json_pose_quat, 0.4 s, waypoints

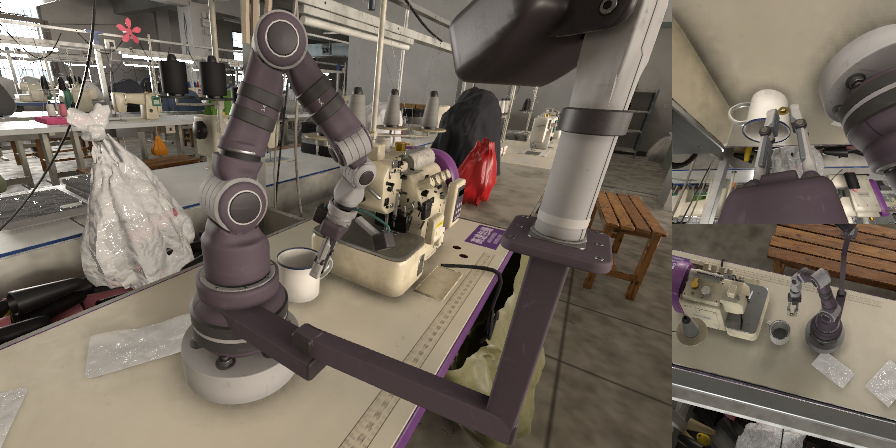R 152 -24 104, 0 34 -94, -97 -21 -8, 15. Camera -259 -339 391, 76 53 -37, 59 -81 4
{"arm": {"position": [0.152, -0.024, 0.104], "rotation": [0.135, -0.772, 0.612, 0.105], "gripper": 0.015}}

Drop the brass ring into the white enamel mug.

{"arm": {"position": [0.186, 0.044, 0.102], "rotation": [0.147, -0.765, 0.623, 0.070], "gripper": 0.009}}
